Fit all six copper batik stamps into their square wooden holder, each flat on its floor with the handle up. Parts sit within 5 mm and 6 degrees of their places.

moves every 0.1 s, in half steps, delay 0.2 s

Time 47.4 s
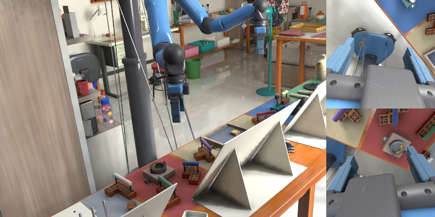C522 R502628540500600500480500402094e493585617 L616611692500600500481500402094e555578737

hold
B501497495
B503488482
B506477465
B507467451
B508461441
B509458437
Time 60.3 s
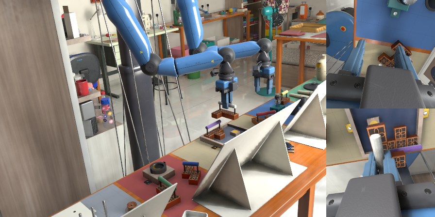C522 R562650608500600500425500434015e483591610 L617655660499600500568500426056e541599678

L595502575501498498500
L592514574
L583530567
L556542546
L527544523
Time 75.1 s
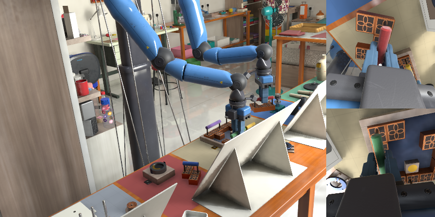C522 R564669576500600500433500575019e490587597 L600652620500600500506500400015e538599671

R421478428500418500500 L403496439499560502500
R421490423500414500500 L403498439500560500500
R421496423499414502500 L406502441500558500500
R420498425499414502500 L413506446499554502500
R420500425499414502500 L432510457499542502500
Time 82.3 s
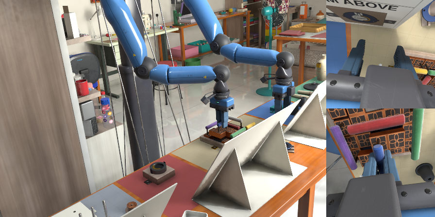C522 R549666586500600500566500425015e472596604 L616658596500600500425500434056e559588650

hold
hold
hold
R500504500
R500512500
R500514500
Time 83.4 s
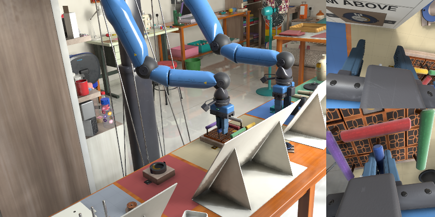C522 R549671586500600500566500425015e473595604 L616658596500600501425500434056e559587650

hold
hold
hold
R500494500
R500470500
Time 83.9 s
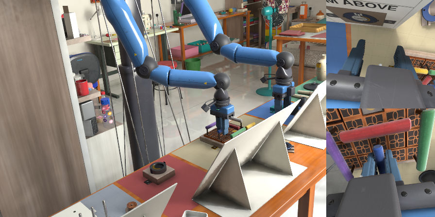C522 R549672586500600500566500425019e473595604 L616658596500600501425500434056e559587650

R494444499500500500537
R468428494
R439426489
R417436483
R404448479
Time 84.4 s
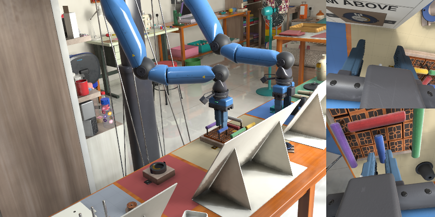C522 R544659585500600500566500425020e465598605 L616658596499600501425500434056e559587650

R399456480
R405460482
R427470486
R450480490
R474490494
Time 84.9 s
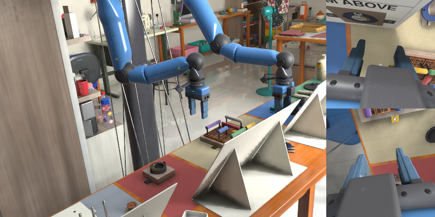C522 R519645580500600500566500425056e445600610 L616658596500600500425500434056e559587650

hold
hold
hold
hold
hold
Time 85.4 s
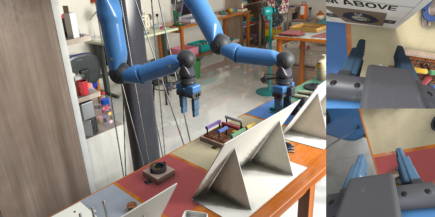C522 R515643579500600500566500425056e443600611 L616658596500600501425500434056e559587650

hold
hold
hold
hold
hold
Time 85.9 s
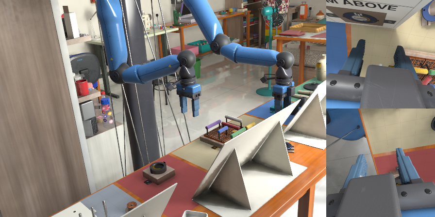C522 R515643579500600500566500425056e443600611 L616658596500600501425500434056e559587650

hold
hold
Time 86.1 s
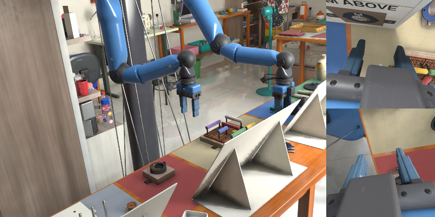C522 R515643579500600500566500425056e443600611 L616658596500600501425500434056e559587650

hold
hold
hold
hold
hold
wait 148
done
